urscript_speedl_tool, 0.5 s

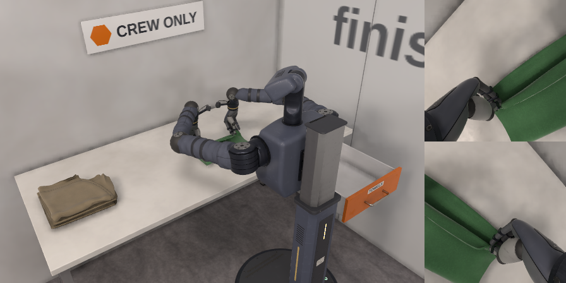R 79 1028 1805, 33 82 -46, -48 57 66, 0, tips 16 43 123, 20 58 126, 2 55 125, -13 49 122, -27 51 109. L -113 1028 1672, 32 82 -47, 45 -57 -69, 0, tips 20 -49 121, 22 -56 126, 5 -55 125, -13 -50 122, -28 -52 109. Base. Camera 1877, -2 51 86, 100 4 0

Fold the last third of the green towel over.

speedl(in_tool([-0.004, 0.001, -0.004, -0.03, 0.00, 0.00]), a=5) # right
rq_move(255) # right
set_thumb([0.000, 0.000, 0.000]) # right
set_index([0.000, 0.000, 0.000]) # right
set_middle([0.000, 0.000, 0.000]) # right
set_ring([0.000, 0.000, 0.000]) # right
set_little([0.000, 0.000, 0.000]) # right
speedl(in_tool([-0.005, 0.000, -0.003, 0.02, 0.00, 0.00]), a=5) # left
rq_move(255) # left
set_thumb([0.000, 0.000, 0.000]) # left
set_index([0.000, 0.000, 0.000]) # left
set_middle([0.000, 0.000, 0.000]) # left
set_ring([0.000, 0.000, 0.000]) # left
set_little([0.000, 0.000, 0.000]) # left
set_base([0.000, 0.000, 0.000])
